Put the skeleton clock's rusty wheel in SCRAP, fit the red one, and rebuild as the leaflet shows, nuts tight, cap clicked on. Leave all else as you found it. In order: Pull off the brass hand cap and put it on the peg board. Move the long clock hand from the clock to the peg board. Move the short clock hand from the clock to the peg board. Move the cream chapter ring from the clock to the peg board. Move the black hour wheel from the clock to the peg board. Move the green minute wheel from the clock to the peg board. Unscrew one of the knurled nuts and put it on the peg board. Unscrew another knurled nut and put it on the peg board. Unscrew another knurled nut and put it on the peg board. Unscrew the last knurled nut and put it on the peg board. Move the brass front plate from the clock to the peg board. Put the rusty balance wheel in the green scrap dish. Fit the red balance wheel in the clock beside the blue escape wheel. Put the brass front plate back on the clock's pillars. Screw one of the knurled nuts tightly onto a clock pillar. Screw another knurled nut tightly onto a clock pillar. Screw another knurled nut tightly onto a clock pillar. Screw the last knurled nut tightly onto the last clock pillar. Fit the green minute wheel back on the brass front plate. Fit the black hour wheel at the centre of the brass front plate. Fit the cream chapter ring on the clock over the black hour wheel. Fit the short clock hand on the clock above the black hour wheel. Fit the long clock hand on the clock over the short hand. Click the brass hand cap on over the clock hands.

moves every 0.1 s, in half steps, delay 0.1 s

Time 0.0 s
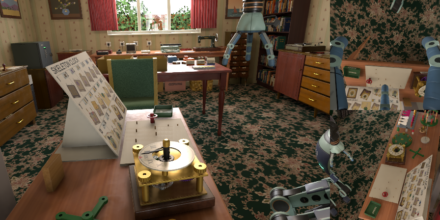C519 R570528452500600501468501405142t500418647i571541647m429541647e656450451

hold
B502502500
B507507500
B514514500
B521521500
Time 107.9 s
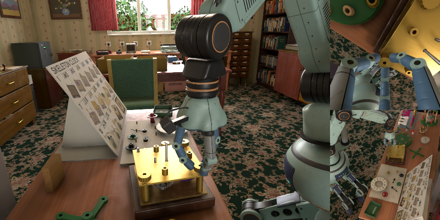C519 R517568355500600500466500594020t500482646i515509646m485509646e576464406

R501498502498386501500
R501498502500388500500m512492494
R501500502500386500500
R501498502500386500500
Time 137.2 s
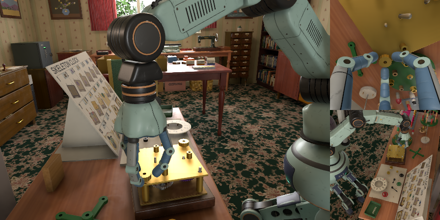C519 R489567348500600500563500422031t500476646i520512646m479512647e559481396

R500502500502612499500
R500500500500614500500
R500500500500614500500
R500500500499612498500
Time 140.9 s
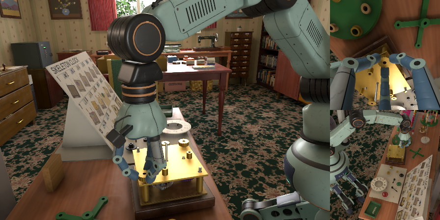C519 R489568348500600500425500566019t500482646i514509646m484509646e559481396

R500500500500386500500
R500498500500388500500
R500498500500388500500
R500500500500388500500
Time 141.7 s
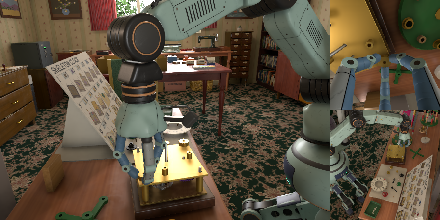C519 R489567348500600500444500417019t500482646i514509646m485509646e559482396

R498498501498386501500i489490493m511492494
R498498501498388501500
R498500501500388500500
R498498501501386502500
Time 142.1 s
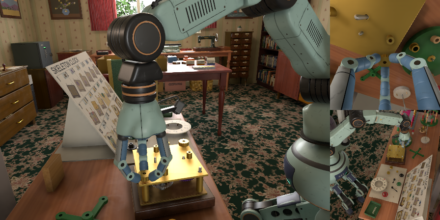C519 R489567348500600500524499403019t500482646i515509646m485509646e559481396

R498498501499386503500
R498498501498386501500
R498498501500388500500
R498500501501386502500
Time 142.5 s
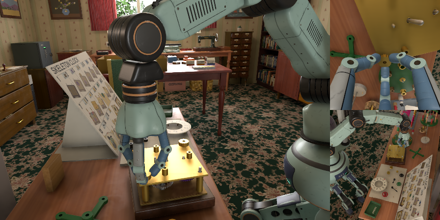C519 R490567348500600500588500453019t500482646i515509646m485509646e559481396

R497498499499386503500
R497498499498392501500
R497500499500434500500
R497500499500478500500
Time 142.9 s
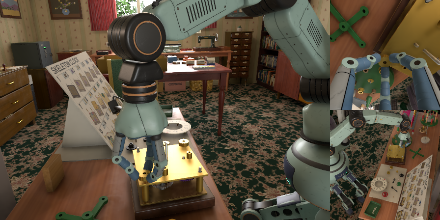C519 R490567348500600500594500534019t500482646i515509646m485509646e559481396

hold
hold
R500500500500500500500
Rm510491494
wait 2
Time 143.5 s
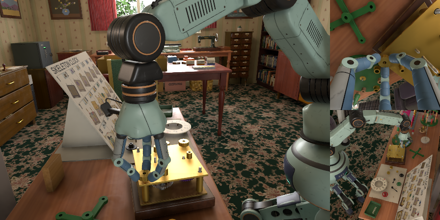C519 R490567348500600500590499544019t500482646i515509646m485509646e559481396

R497500499500502500500t500509496i491492495m509492495
R497500499500504500500t500504498i496496498m504497498
R499498498500508500500t500499500i501500500m499500500
R499500498500516500500t500497500i502501500m498501500
R499500498500552500500t500497500i502501500m497501500
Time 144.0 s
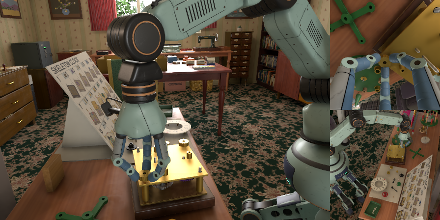C519 R489567348501600500591499541021t500481646i516509646m484510646e559482396

R500500500500590500500
R500500500500610500500
R500500500500612500500
R500500500502614499500
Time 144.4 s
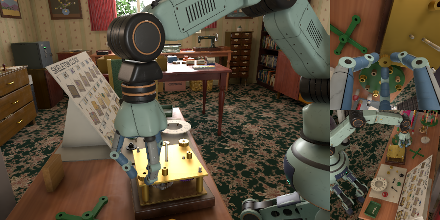C519 R489567348500600500599500486026t500478646i518510646m481511646e559481396

R500500500502614499500
R500500500500612500500i501501500
R500500500500612500500t500499500m499501500
R500500500499614498500i501501500
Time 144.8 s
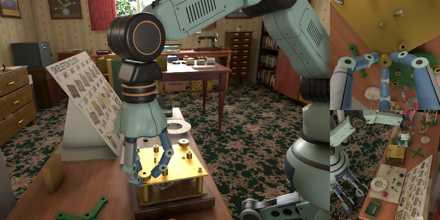C519 R489567348500600500555500416027t500478646i518510646m481511646e559481396

R500500500499612498500i501501500
R500500500500612500500
R500500500502612499500
R500500500501612497500
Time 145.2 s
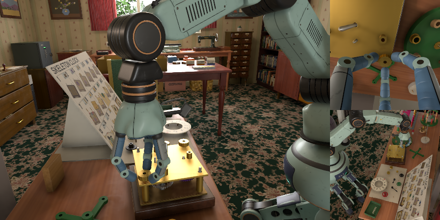C519 R489567348500600500474500403029t500478646i519511646m480512646e559481396

R500500500499612498500
R500500500500614500500
R500500500500614500500
R500500500500612500500
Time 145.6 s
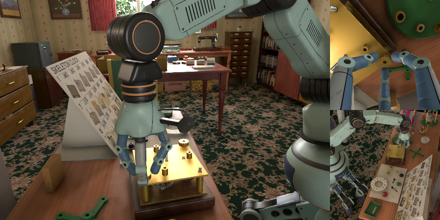C519 R489567348500600500411500455029t500478646i520512646m480512646e559481396

R500500500500614500500
R500500500500612500500
R500500500501612497500
R500500500501612497500
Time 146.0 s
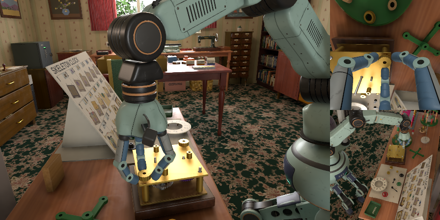C519 R489567348500600500407500537029t500478646i520512646m480512646e559481396

R500502500500614500500
R500500500500612500500
R500498500500612500500
R500500500500612500500
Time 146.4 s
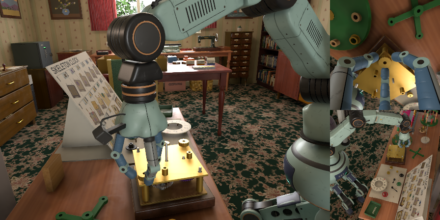C519 R489567348500600500466500594029t500478646i520512646m480512646e559481396

R500500500500612500500
R500500500502614499500
R500500500502606499500
R500500500500566500500
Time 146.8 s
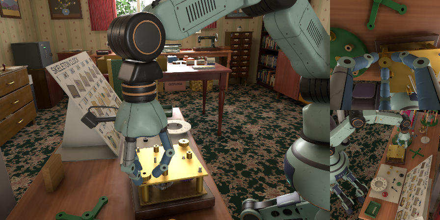C519 R489567348500600500548500588029t500478646i520512646m480512646e559481396

R500500500
R500500500500504500500
hold
hold
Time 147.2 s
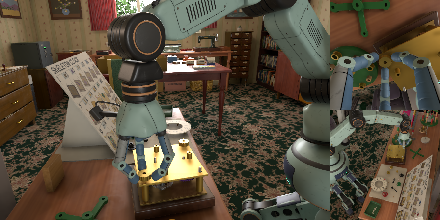C519 R489567348500600500571500570029t500478646i520512646m480512646e559481396

R500502500500494500500t500504500i496498500m504498500
R500502500500484500500
R500502500500448500500i496498500m504498500
R500500500500410500500t500504501i496497500m504497500
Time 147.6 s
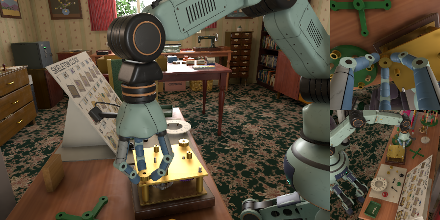C519 R489567348500600500568500574024t500480646i517510647m483510646e559481396

R500500500500390500500t500499501i500499500m501500500
R500500500498388501500t500503498i495496497m506497497
R500502500498388501500t500507496i490493494m511495494
R500500500500384500500t500510495i487492493m514493493
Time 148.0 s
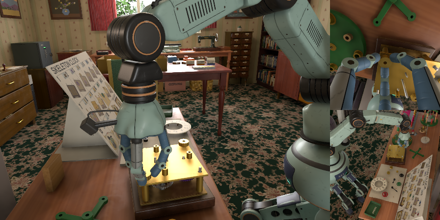C519 R489567348500600500500500600022t500481647i516510647m483509647e559481396

R500500500500386500500
R498500501498388501500
R498498501498388501500
R500498500501386502500m514495494
